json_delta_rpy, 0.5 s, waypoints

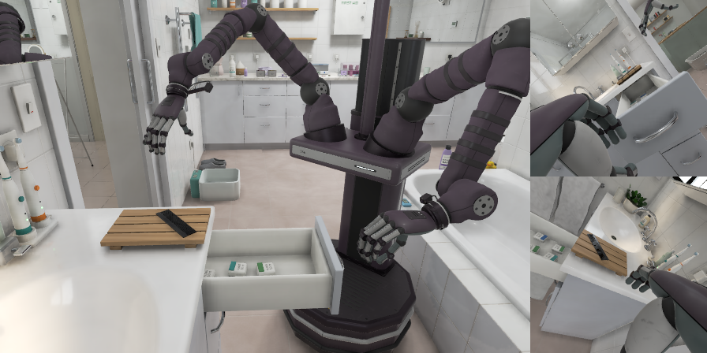R 657 -278 254, 0 0 -100, 89 45 0, 114, tips 15 -48 120, 21 134 123, 4 134 123, -13 134 119, -31 134 100. L 549 325 93, 39 -32 -87, -67 55 -50, 36, tips 15 -16 140, 21 -67 141, 4 -67 141, -13 -68 136, -28 -70 121. Camera 1197 576 564, -68 -62 -39, -67 74 0

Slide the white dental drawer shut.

{"right": {"position": {"x": 0.0, "y": -0.1, "z": 0.0}, "thumb": {"thumb_x": -0.2, "thumb_y": -0.8, "thumb_z": 0.1}, "index": {"index_x": 0.0, "index_y": 0.0, "index_z": 0.1}, "middle": {"middle_x": 0.0, "middle_y": 0.7, "middle_z": -0.8}, "ring": {"ring_x": 0.1, "ring_y": -0.5, "ring_z": -0.4}, "little": {"little_x": 0.0, "little_y": 0.2, "little_z": 0.2}}, "left": {"position": {"x": -1.3, "y": 1.4, "z": -49.8}, "rotation": {"roll": 0.0, "pitch": 0.1, "yaw": -0.5}, "thumb": {"thumb_x": 0.1, "thumb_y": 0.0, "thumb_z": 0.0}, "index": {"index_x": 0.0, "index_y": 0.5, "index_z": -0.2}, "middle": {"middle_x": 0.0, "middle_y": 0.0, "middle_z": 0.2}, "little": {"little_x": 0.0, "little_y": -0.1, "little_z": 0.0}}}
